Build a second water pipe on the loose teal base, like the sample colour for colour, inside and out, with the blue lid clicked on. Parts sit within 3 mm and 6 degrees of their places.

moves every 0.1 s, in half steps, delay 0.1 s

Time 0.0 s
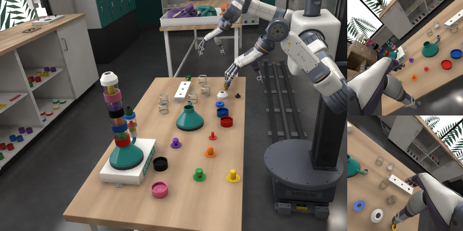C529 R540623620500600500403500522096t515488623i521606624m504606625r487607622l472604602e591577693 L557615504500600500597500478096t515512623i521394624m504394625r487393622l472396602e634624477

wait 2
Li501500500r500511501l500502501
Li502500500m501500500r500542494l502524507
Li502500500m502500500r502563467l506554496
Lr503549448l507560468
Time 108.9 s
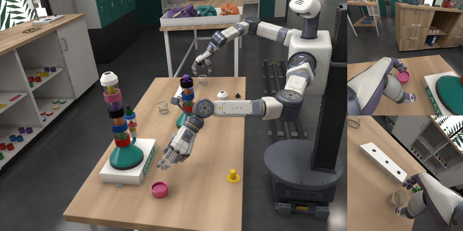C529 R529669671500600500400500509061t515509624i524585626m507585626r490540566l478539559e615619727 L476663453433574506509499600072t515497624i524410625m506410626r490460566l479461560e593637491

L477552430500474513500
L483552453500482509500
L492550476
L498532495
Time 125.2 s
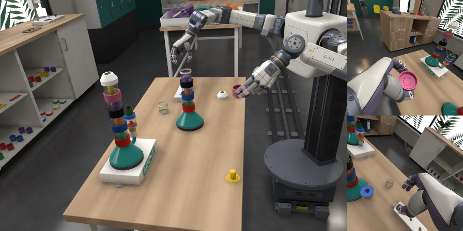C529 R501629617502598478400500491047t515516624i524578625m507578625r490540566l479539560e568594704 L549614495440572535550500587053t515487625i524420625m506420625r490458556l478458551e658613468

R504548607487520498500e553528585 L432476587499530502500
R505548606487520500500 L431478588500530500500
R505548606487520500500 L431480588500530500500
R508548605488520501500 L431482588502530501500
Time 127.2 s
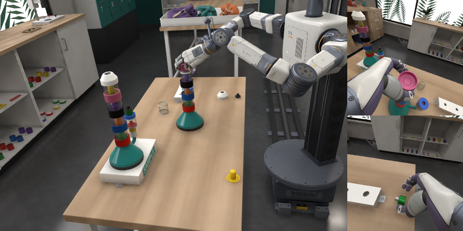C529 R508674695481586454408500538047t515516624i524578625m507578625r490540566l479539560e613609742 L504611555471572563591500542053t515487625i524420625m506420625r490458556l478458551e605614496

R500500500
Rt500501500i500499500m500499500
R500502500500498500500t500504500r500500499 L500502500
R501506503502496501500t500508500i499497500m500497500r500500497l500501498 L500504500
R500510504t500502500i500499500m500499500r500499500l501500500 L498508499
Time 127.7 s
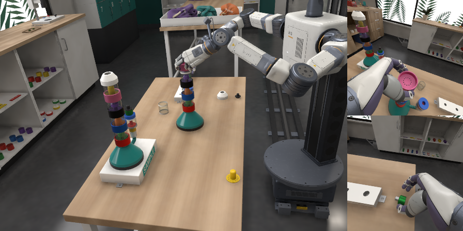C529 R508675695482587454407500537040t515521624i523576625m507576625r490540564l479539558e613609741 L504611555471572563591500542053t515487625i524420625m506420625r490458556l478458551e605614496

R499512502500498500500t500505499i500496500m500497500r500500499l500500499 L498508499
R500512500t500498500i500499500m500499500r500500502l500500501 L500508500
R500512500l500500501 L500506500
R500512500i500499500m500499500r500500501 L500506500
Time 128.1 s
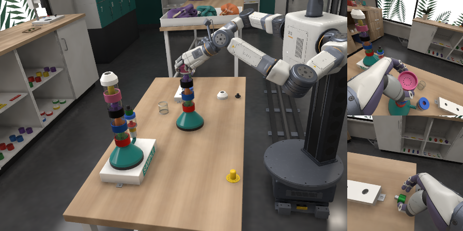C529 R508677695482587453407500536039t515521624i523574625m507575625r490540566l479539559e612610741 L504613555471572563591500542053t515487625i524420625m506420625r490458556l478458551e605615496

R500512500t500499500i500499500 L500506500
R500512500 L500508500
R500512500t500502500 L500508500
R500512500t500507499i500498500m500498500r500500498l500500498 L500508500
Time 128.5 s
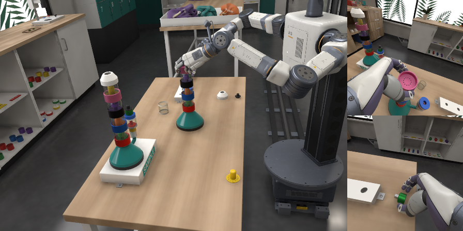C529 R508680695482587453407500536039t515520624i523573625m506574625r490540566l479539560e611610741 L504614555471572563591500542053t515487625i524420625m506420625r490458556l478458551e605616496

R500512500t500502500i500499500m500499500r499500500l501500500 L500506500
R500512500t500505500i500497500m500497500r500500499l500500499 L500506500
R500512500t500500501i500499500m500499500r500500501l500500501 L500506500
R500510500t500505500i500497500m500497500r500500499l500500499 L500506500
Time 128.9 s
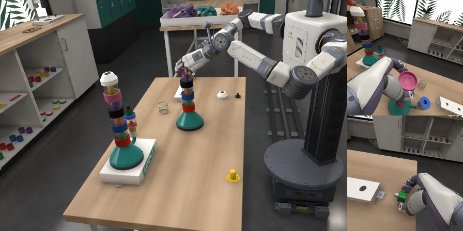C529 R508682695482587453407500536031t515525624i523571625m506571625r490540565l479539559e610610741 L504616555471572563591500542053t515487625i524420625m506420625r490458556l478458551e605617496

Rt500497500i500501500m500500501r500500501l500500501
Ri500501500
Rt500499500i500499500m500499500 L500502500t500488498i499505500r500499500
Rt500504500i500496500m500494499 Lt500494499i499503500m500502499
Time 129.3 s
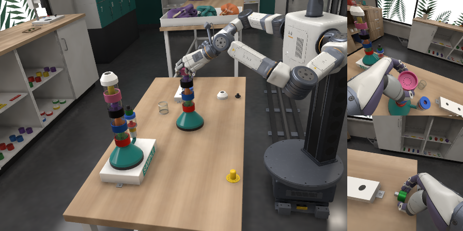C529 R508683695482587453407500536033t515523624i523571625m506571626r490540566l478539560e610611741 L504616555471572563591500542053t516487625i524420625m507420625r490457556l478458551e606617496

Lt500501500i500499500m500499500r500501500
Rt500501500i500496500m500498500 Lt500503500i500498500m500498500r500501500
Rt500503499i500499500 Lt500504500i500496500m500496500
Rt500508498i500498499m500497499r500500498l501500498
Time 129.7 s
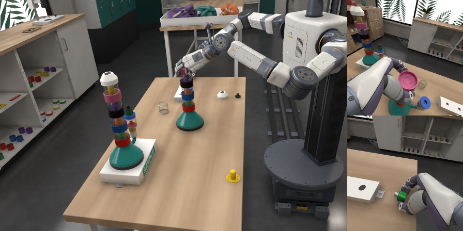C529 R508683695482587453407500536029t515524625i524568625m507568626r490540566l478539560e610611741 L504616555471572563591500542058t516490624i524417625m507417625r490458556l478458551e606617496

Rt501513497i499497499m500495498r500500497 Lr500501502l500501501
Ri499496499r500500497l501500497 Li500499500r500503503l501502505
Ri499495499m499494498r500500497 Lr500501506l500501504
Rr500500497l501500497 Ll501502504
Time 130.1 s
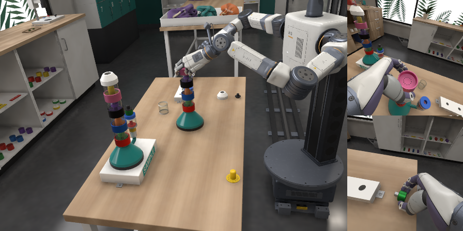C529 R508683695482587453407500536027t515526624i523568625m506568625r490540563l479539557e610611741 L504616555471572563591500542062t516492624i524415625m507415625r490460560l478460554e606617496

Rr500500497 L500500500r500501503l500501504
Rm500494498r500500497l500500498 Lr500500502l501501504
Rr500501497l500500498 Lr500500502
Lr500500502
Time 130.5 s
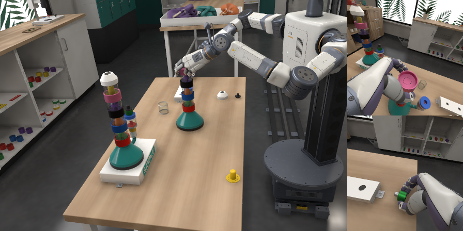C529 R508683695482587453407500536027t515526624i523568625m506568625r490540559l479539554e610611741 L504616555471572563591500542062t516492624i524415625m507415625r490460564l479461559e606617496

R500494500r500501498l500501498 L500494500r500500502
R501476498 L500470500
R499456488503498499500 L502450496t499492500i500507500m500507500
R500444464511490496500i500495499r499501499l500501499 L506452483t500497500i500501500m500501500
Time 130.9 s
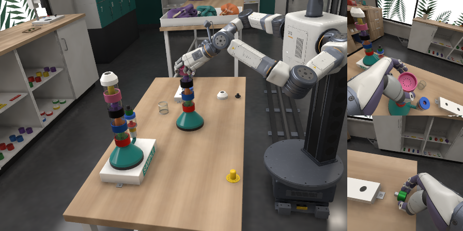C529 R508678694482587454407500536027t515526624i523568625m506568625r490541557l479540552e611610741 L504611555471572563591500542059t515490624i524417625m507416625r490460566l479461559e605615496

R500440442519480494500 L512476463496500498500t500493500i499503500m500503500r500499499l500499499
R499444430524476492500 L520508434491500496500t500496500i500505500m500505500r500500501l500499500
R497450425528474494500r500502499l500501499e454490481 L528534409487500494500i500505500m500505500r500500501l500500501
R499458426528472494500e447488476 L533548398484500492500t500496500i500505500m500505500
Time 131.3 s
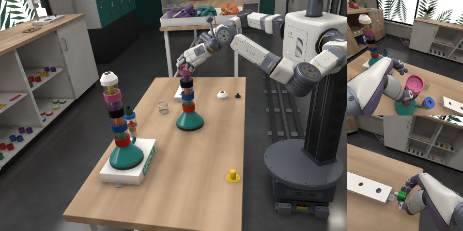C529 R508668682492594466402500522027t515526624i524568625m506568625r490542556l478541551e605609739 L508611543473576559591500542047t515484624i524422625m507422625r490460566l479461559e610614491

R498462428529472496500e446488473 L534552401482502491500t500496500i500504500m500504500
R500466428529472496500e444490469 L533558403480502490500t499500500i500501500m500501500
R500468428528472498500 L532560404480500490500t500496500i500503500m500502500r500500499l500500499
R500470428527472500500 L532560402478500491500t500500499i500501500m499500500r499500500
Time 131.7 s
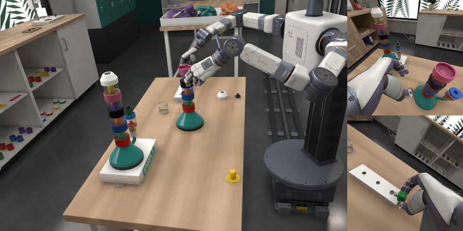C529 R508661668500599484400500502027t515526624i524568625m506568625r490543556l478542551e594607733 L514622523478584549591500541041t515481624i524425625m507425625r490460566l479461560e620616483

R499472430529474501500 L532558404478500491500t500495499i500503499m500502499r500500499
R499472430528474503500e446478455 L532556404478500491500t500499500i500501500m500501500r500499500
R501474431527474505500 L532558406479500489500t500500501i500499500l500500501e543504477
R503474432527474505500 L532558406479500489500r500500501e539500480
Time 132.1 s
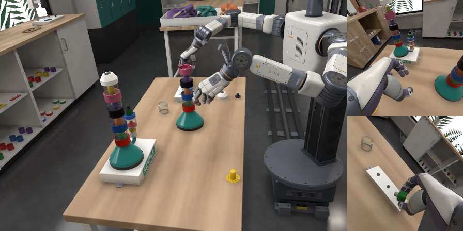C529 R508655655499600504401500484027t515526624i524568625m506568625r490543556l478542551e584603724 L521635503484592536591500541037t515479624i524427625m506427625r490459566l478461559e628618478

R503474432529472505500 L532556404479500489500t500501500i500499500e539498481
R501478431528472507500 L534562405477500488500
R501480431527472509500 L533562403476500490500
R501478431526474511500 L534560405478500491500
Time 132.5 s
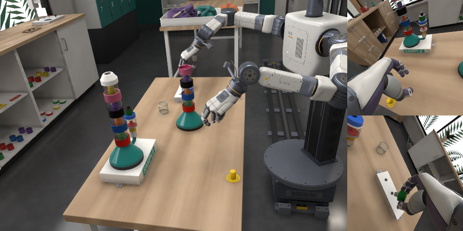C529 R508650642492597522406500465027t515526624i524568625m506568625r490543556l478542551e574599714 L528647483491597521591500541038t515480624i524426625m506427625r490460566l478461560e635619475

R503478432525474513500 L534558405479500492500
R504480430525474513500 L535560408480498490500
R504482430524474514500 L534564410480498490500
R504482430524472514500 L531568421482500491500
